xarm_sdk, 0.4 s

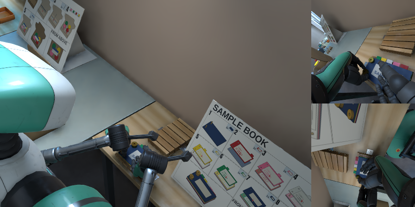R 478 55 63, 48 84 -27, -13 -24 -96, 17, tips 15 31 125, 21 63 125, 4 63 126, -12 63 121, -28 65 110. L 446 130 38, 4 4 -100, -59 -81 -6, 8, tips 15 -30 124, 15 -63 126, 6 -44 74, -10 -40 66, -21 -39 59. Base. Camera -55 -510 1000, 52 52 -68, 73 -68 4
right.set_servo_cartesian([477.7, 55.1, 63.3, -105.6, -0.3, -29.5])
right.set_gripper_position(149)
right.move_thumb(15.1, 31.2, 124.6)
right.move_index(20.7, 62.8, 125.2)
right.move_middle(3.9, 63.1, 125.7)
right.move_ring(-12.1, 63.3, 121.4)
right.move_little(-27.8, 64.9, 109.7)
left.set_servo_cartesian([446.2, 129.9, 38.3, -176.8, -0.5, -36.1])
left.set_gripper_position(70)
left.move_thumb(14.7, -30.3, 124.4)
left.move_index(15.3, -62.5, 125.7)
left.move_middle(5.9, -44.0, 73.8)
left.move_ring(-9.7, -40.5, 65.8)
left.move_little(-21.4, -38.9, 59.3)
base.move(0.0, 0.0, 0.0)

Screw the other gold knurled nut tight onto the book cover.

right.set_servo_cartesian([477.7, 55.5, 61.4, -105.3, -0.4, -29.6])
right.set_gripper_position(163)
right.move_thumb(15.1, 31.3, 124.6)
right.move_index(20.7, 62.9, 125.2)
right.move_middle(3.2, 66.3, 125.7)
right.move_ring(-12.1, 62.8, 121.4)
right.move_little(-27.7, 65.0, 109.6)
left.set_servo_cartesian([445.6, 130.8, 37.5, -176.8, 0.1, -80.4])
left.set_gripper_position(0)
left.move_thumb(16.7, -49.3, 118.4)
left.move_index(17.9, -43.2, 119.1)
left.move_middle(5.9, -44.1, 68.6)
left.move_ring(-9.7, -40.4, 60.6)
left.move_little(-19.9, -39.0, 54.1)
base.move(0.0, 0.1, 0.0)
